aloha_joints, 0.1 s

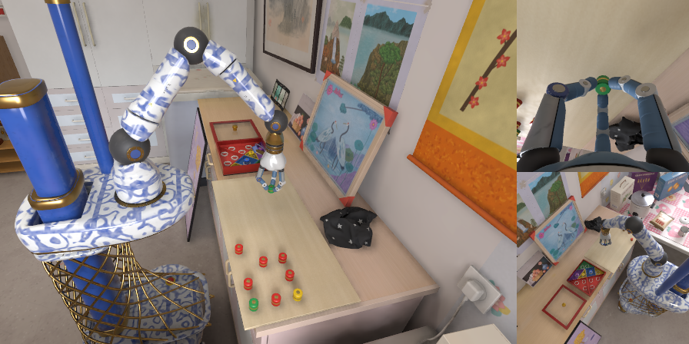R joints -21 34 -29 109 23 43 -21, 502 -18 85, 0 -1 -100, 100 1 0, 20, tips 0 -18 146, 16 9 146, -15 8 147. Torso joints 524. Base. Camera 223 -821 723, 22 79 -56, 97 -25 4
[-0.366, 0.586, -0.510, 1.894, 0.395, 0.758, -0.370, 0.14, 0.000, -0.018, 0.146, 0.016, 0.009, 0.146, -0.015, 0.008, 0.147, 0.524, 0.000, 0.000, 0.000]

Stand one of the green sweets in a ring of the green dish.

[-0.488, 0.619, -0.488, 1.827, 0.393, 0.788, -0.213, 0.03, 0.000, -0.008, 0.141, 0.004, 0.002, 0.140, -0.002, 0.001, 0.140, 0.524, 0.000, 0.000, 0.000]
